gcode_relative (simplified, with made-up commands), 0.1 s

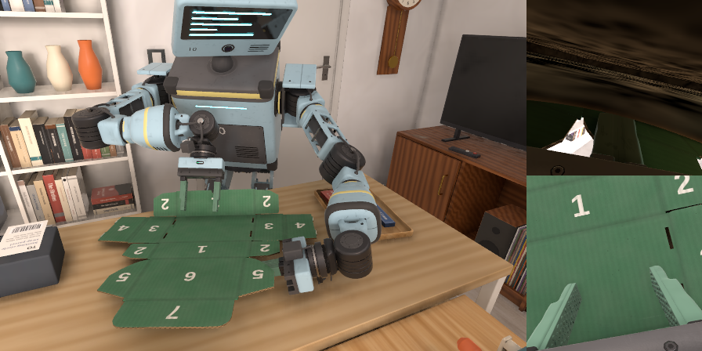R 525 29 71, 58 6 -81, 10 -99 0, 70. L 695 189 34, 11 -96 -25, 99 12 -1, 0. Base. Camera 1199 280 494, -89 -12 -43, -14 99 2

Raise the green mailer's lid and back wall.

T1 G91 G1 X3.7 Y0.8 Z-12.7
